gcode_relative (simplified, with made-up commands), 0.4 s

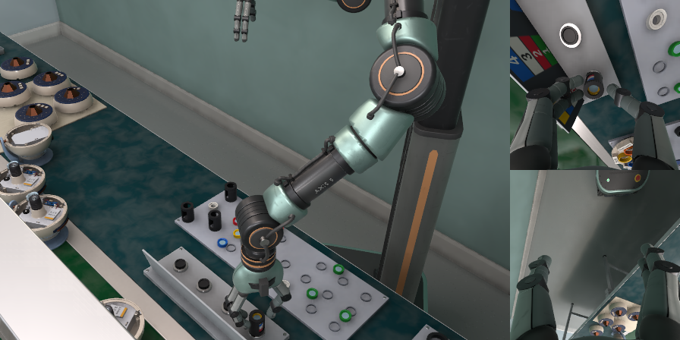R 432 -237 266, 0 0 -100, 0 100 0, 126, tips 0 -75 146, 12 74 147, -12 74 147. L 201 597 56, 0 0 -100, -88 -48 0, 34, tips 0 26 145, 12 -25 146, -12 -25 147. Base. Camera 61 1229 893, 18 -77 -61, -97 -23 1

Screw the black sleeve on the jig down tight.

T2 G91 G1 X2.1 Y-0.5 Z0.5 A0.0 B0.2 C49.7 S33.9
